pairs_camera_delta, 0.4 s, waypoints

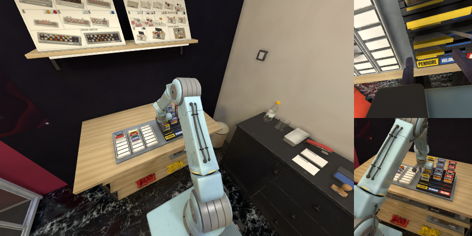R -116 51 893, -7 64 76, 89 -31 34, 72. Base. Camera 740, 0 -76 -65

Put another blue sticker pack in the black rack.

position x=-58 y=-24 z=-47 rotation rx=+1.1 ry=-0.5 rz=+0.6 | base forward=+0 left=+0 turn_left=+0.0
